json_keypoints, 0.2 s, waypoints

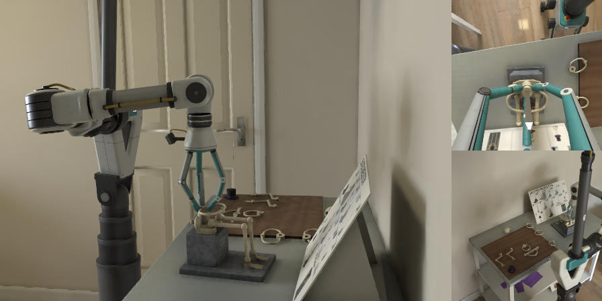R 493 -438 153, -1 2 -100, 55 84 1, 19, tips 0 -15 199, 14 9 199, -14 9 199. Camera 897 -1583 485, -28 95 -16, 96 28 -3
{"arm": {"points": [494.1, -440.9, 273.3, 482.4, -454.7, 153.1, 503.8, -422.2, 153.6], "thumb": [0.0, -14.6, 199.1], "index": [13.9, 8.6, 199.2], "middle": [-14.2, 8.7, 198.8]}}

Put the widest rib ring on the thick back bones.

{"arm": {"points": [494.2, -440.9, 273.3, 486.5, -448.8, 153.2, 500.0, -428.2, 153.5], "thumb": [0.0, -12.1, 198.6], "index": [10.4, 7.1, 198.7], "middle": [-11.2, 7.2, 198.3]}}
